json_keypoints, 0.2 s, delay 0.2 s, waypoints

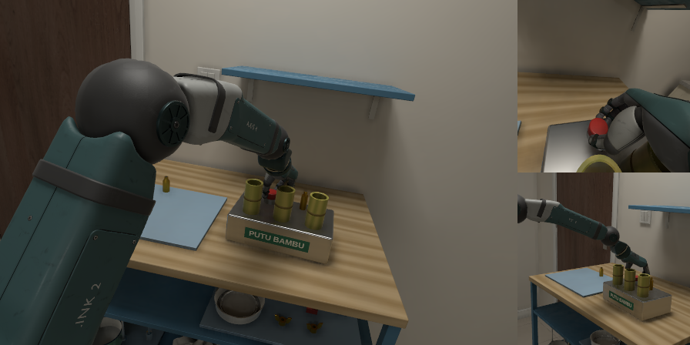R 727 49 106, 17 34 -92, 91 -42 1, 26, tips 17 25 124, 25 67 126, 6 66 125. Camera 39 -225 458, 84 39 -37, 46 -88 12
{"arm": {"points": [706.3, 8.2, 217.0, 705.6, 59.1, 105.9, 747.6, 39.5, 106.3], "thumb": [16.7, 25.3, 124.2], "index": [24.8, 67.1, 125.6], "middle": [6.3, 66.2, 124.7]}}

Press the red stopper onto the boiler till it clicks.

{"arm": {"points": [707.8, 8.6, 209.4, 712.2, 56.1, 98.1, 741.0, 42.5, 98.0], "thumb": [18.3, 54.9, 114.2], "index": [22.1, 51.6, 121.3], "middle": [5.7, 52.1, 119.3]}}
